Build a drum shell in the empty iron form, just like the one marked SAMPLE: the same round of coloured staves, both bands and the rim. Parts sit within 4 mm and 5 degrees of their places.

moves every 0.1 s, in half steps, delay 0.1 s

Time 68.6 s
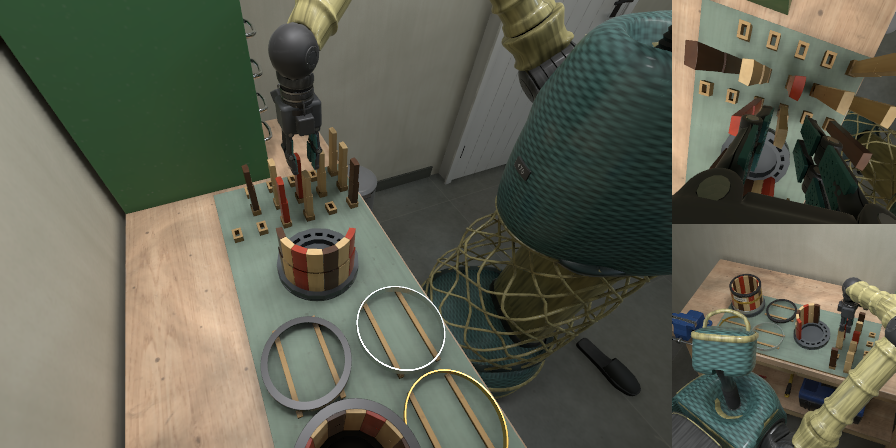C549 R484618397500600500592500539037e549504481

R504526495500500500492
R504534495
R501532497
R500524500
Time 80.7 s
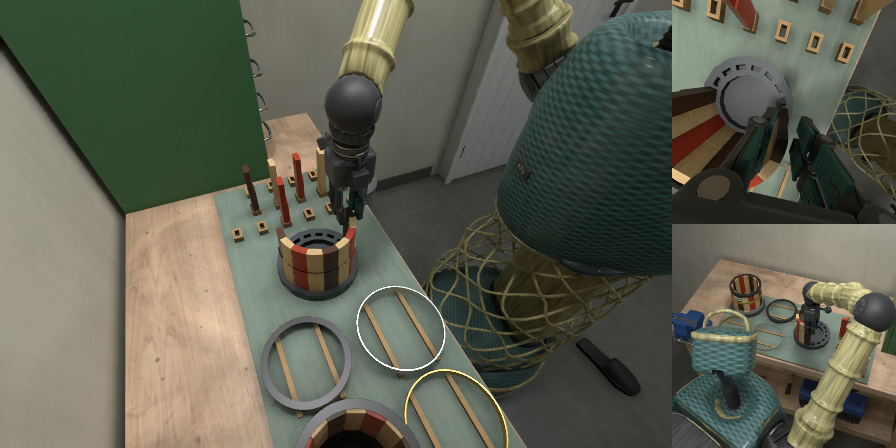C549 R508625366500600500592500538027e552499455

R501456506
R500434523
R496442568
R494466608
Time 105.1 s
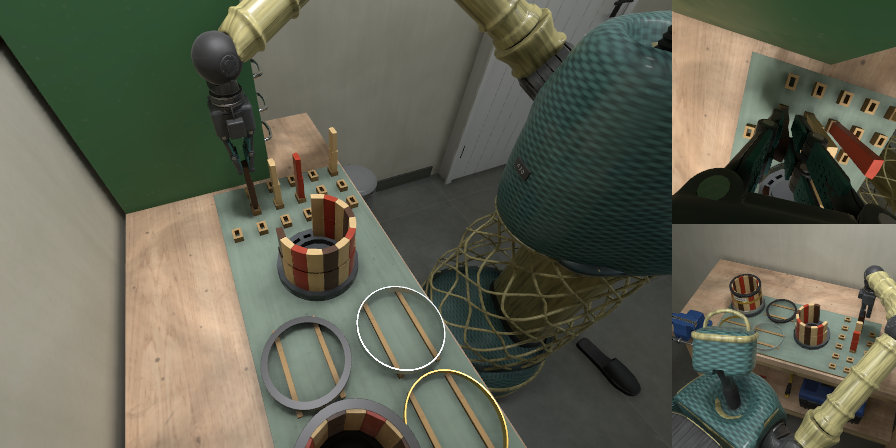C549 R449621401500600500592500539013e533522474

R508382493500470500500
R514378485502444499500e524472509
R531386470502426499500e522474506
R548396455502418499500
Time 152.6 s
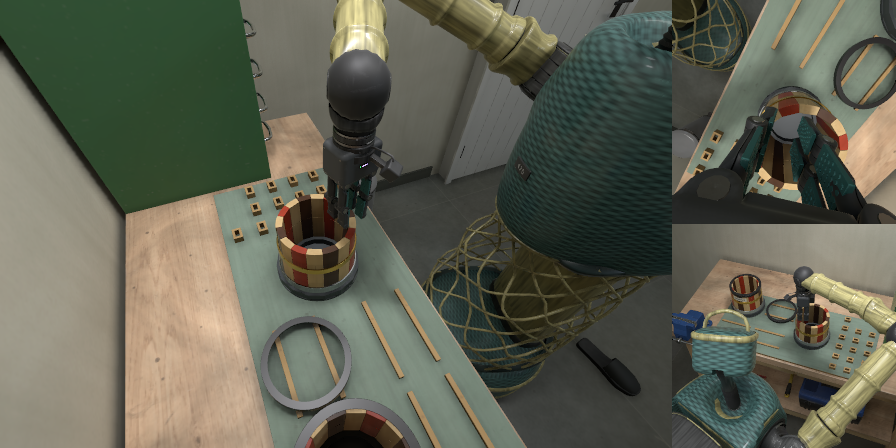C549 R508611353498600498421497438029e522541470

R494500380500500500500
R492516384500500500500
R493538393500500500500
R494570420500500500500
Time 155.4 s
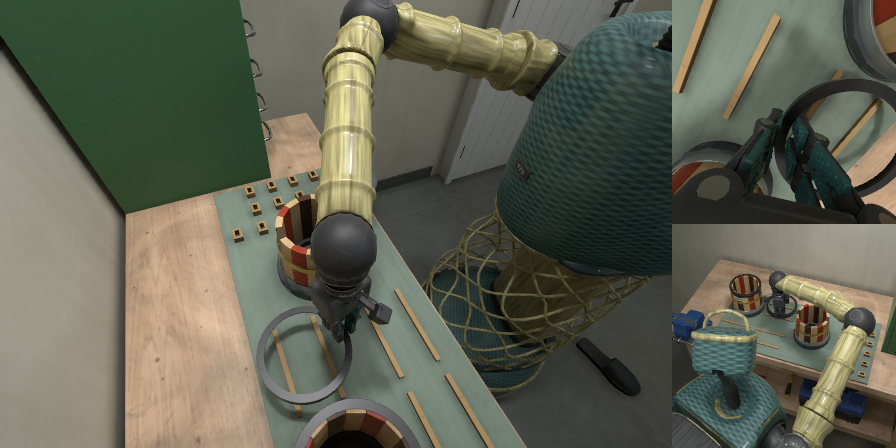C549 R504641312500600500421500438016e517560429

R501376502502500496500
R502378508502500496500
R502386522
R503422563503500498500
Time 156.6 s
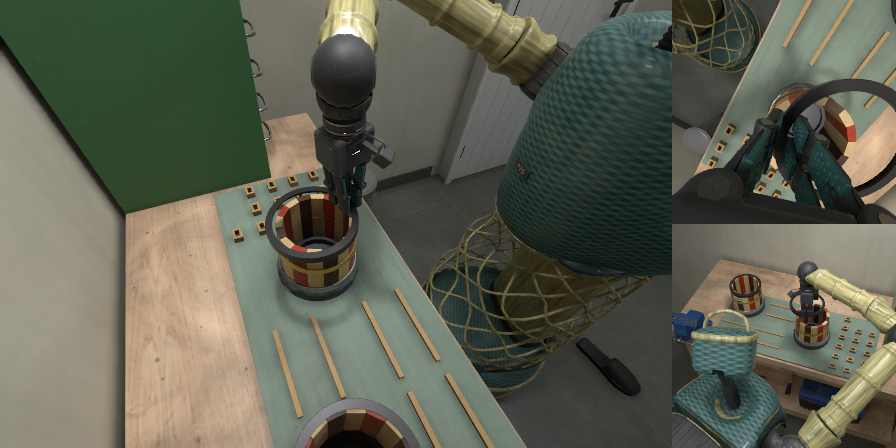C549 R507608360504600503421505439016e522541474

R501532537
R500522516502500499500
hold
hold
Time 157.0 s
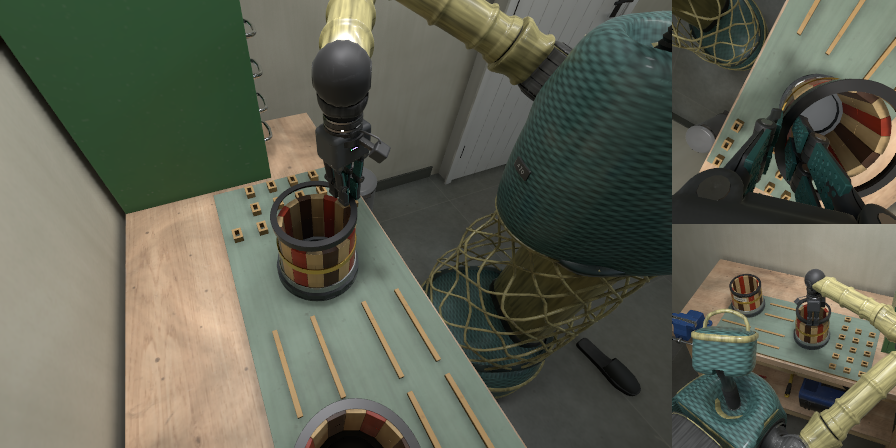C549 R507612367505600504421507439016e523544483

R502500499
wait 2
R502502499
R501506497
R500510496
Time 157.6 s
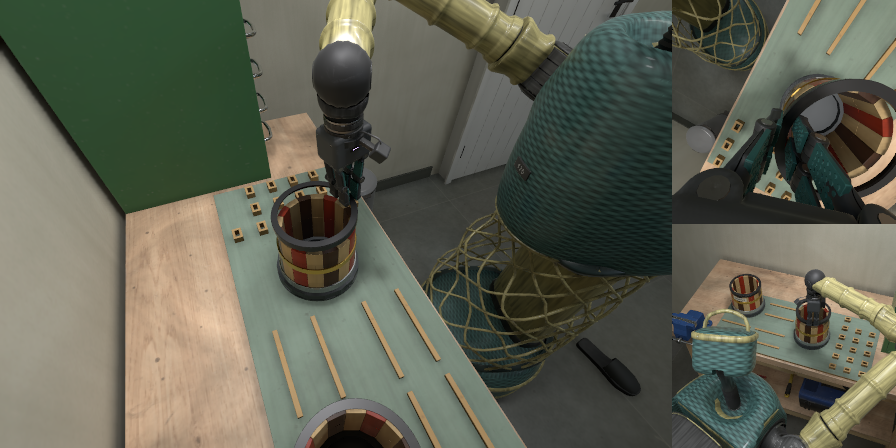C549 R507613367505600504421507439016e523544483

R500510496
R501510497
R502508499
R503506501
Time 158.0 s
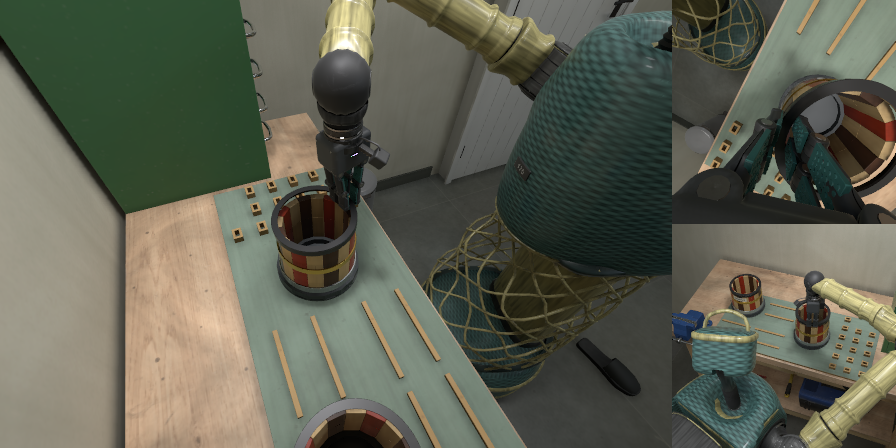C549 R507615366505600504421507439016e522545482

R504506502
R505504504
R504506502498500501500
R503508501496500505500
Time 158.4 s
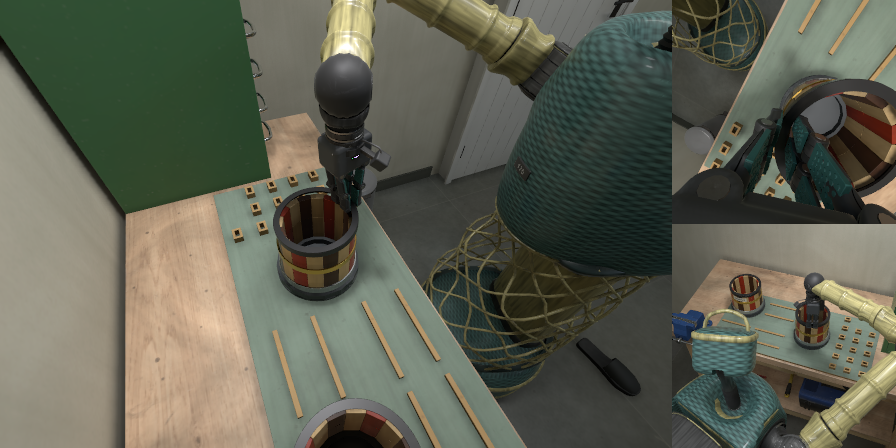C549 R508617367505600504421507439016e522545483

R503508501497500506500
R503506501496500505500
R501506502496500505500
R500506500496500505500
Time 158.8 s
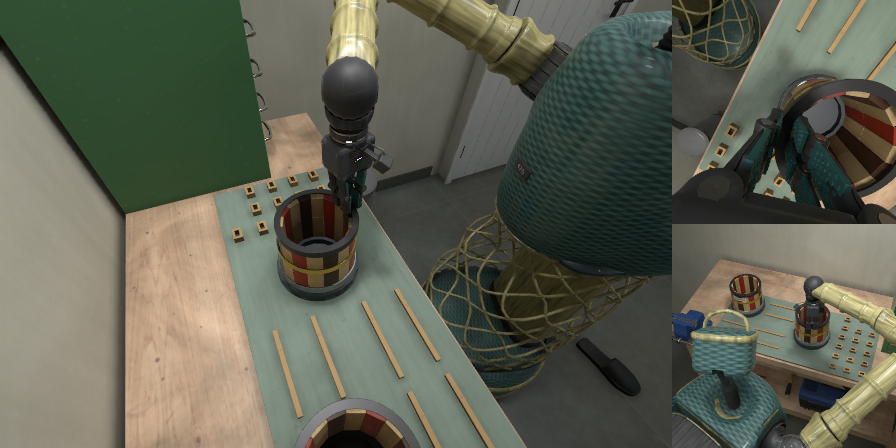C549 R508619367502600501421502439016e522545485

R500504500
R500504500
hold
hold
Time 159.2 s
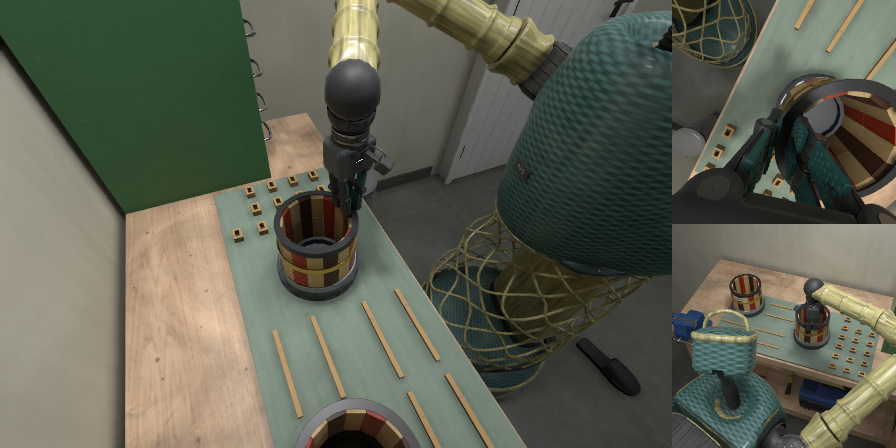C549 R508620367500600500421500439016e522546486

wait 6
R500498500
R500496500500500500510
R502496499500500500509
R502498499
hold
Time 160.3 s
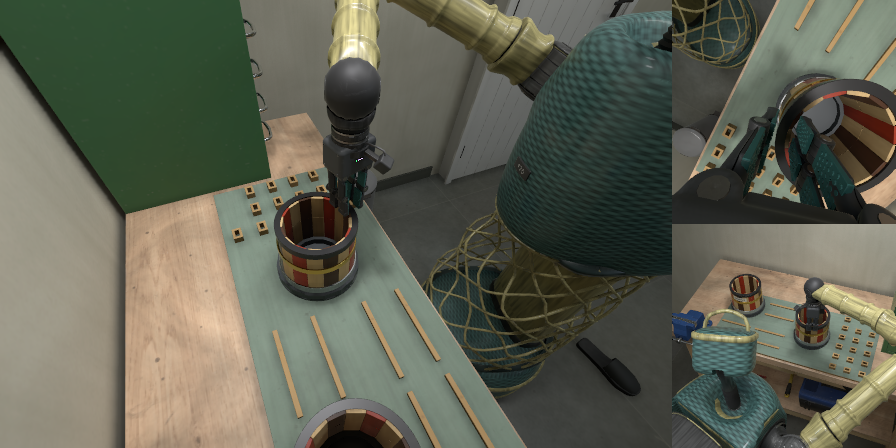C549 R508619367500600500421500439025e522546486

R500494500500500500540
R500466500500500500540
R503434501500500500540
R519408509500500500540
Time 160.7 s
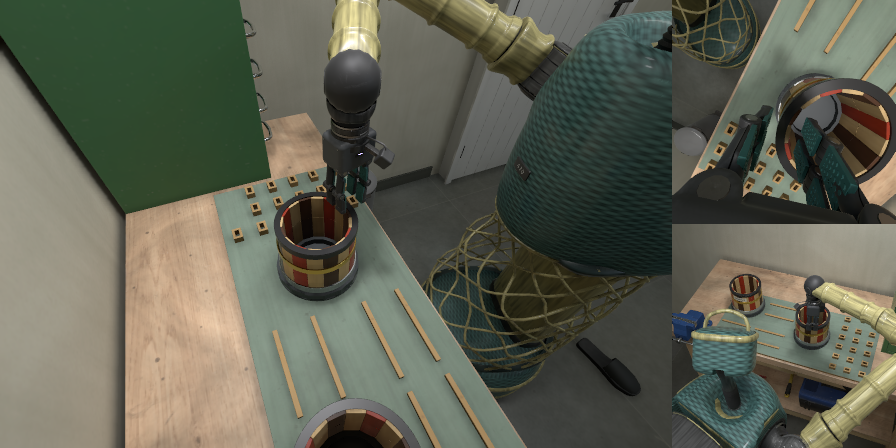C549 R508617367500600500421500439039e523544486

R540400521500500500540
R567418535500500500533
R587446546
R590468549500500500500
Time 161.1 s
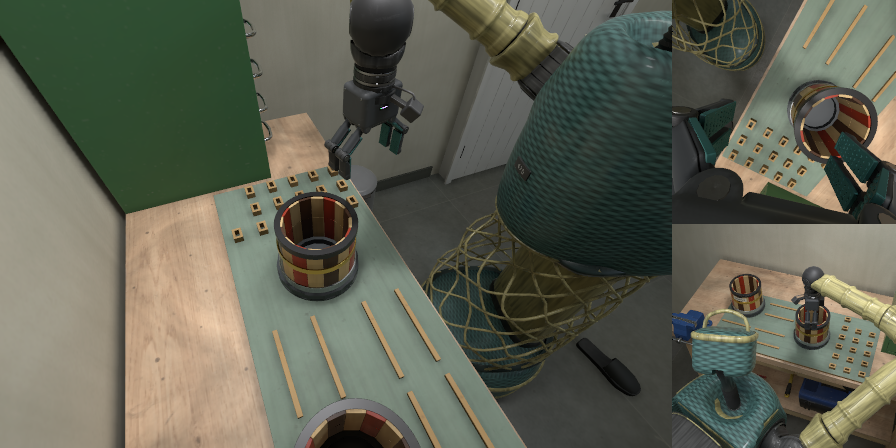C549 R519596373500600500421500439112e529535492

R580480545
R564488534
R546492524
R526498513
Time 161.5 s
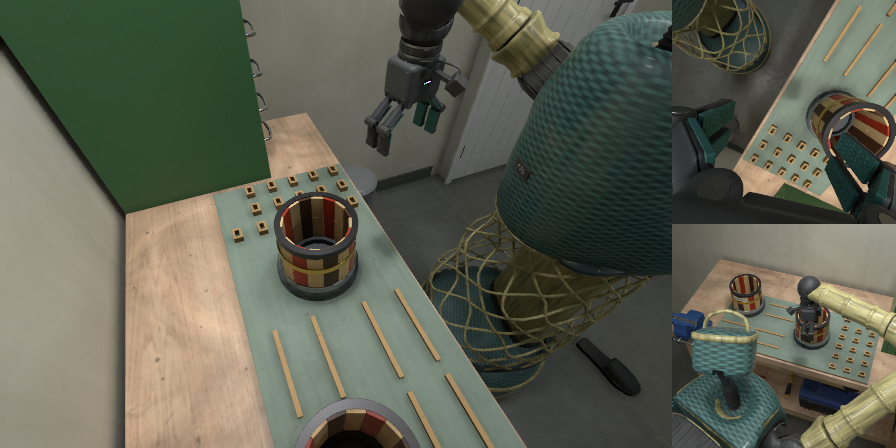C549 R534592382499600499421499439112e536529502

Re497506502
hold
hold
hold
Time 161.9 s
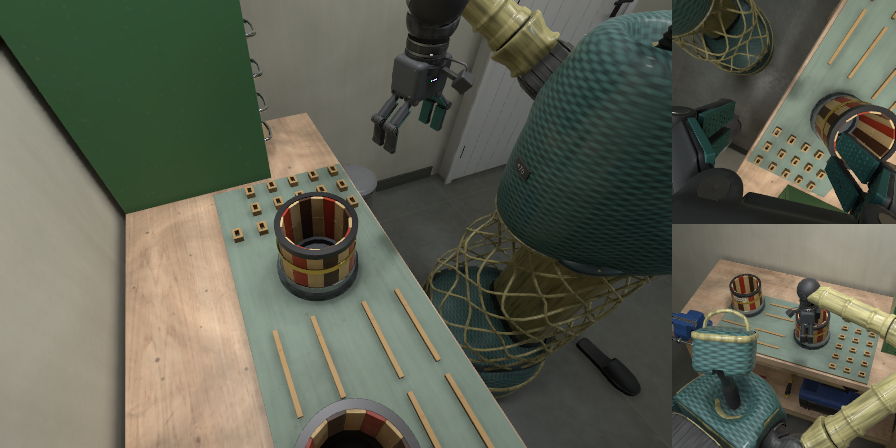C549 R536592383500600500421500439112e537530503

hold
hold
hold
hold
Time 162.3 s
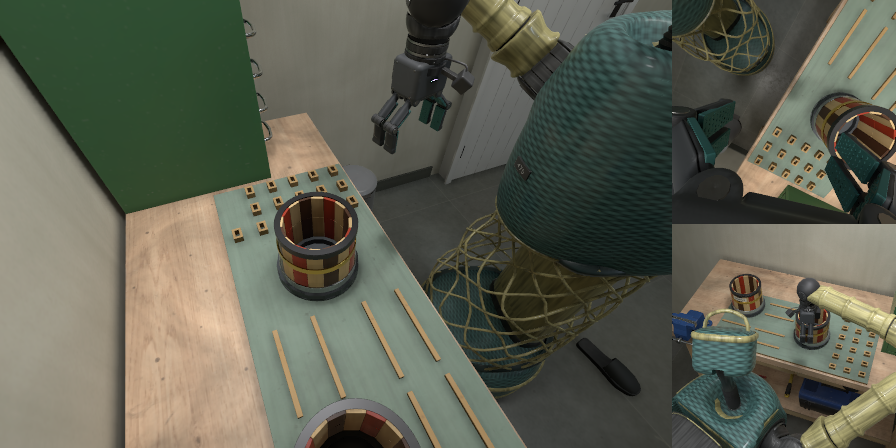C549 R536592383500600500421500439112e537530503

hold
hold
hold
hold
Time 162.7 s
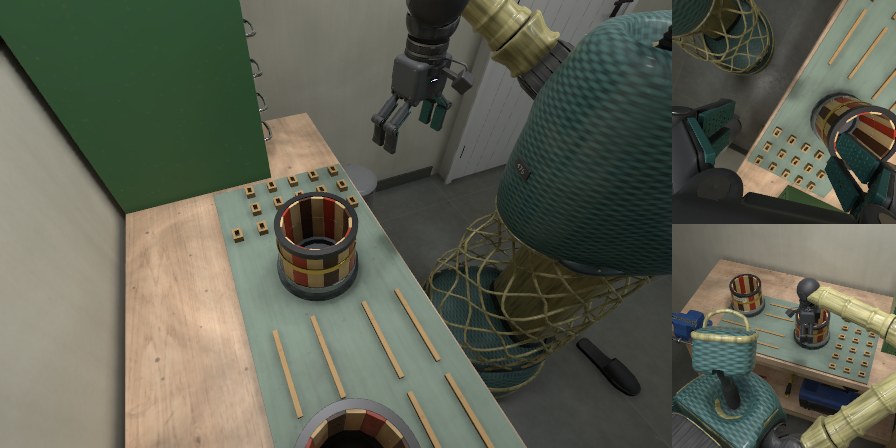C549 R536592383500600500421500439112e537530503

done
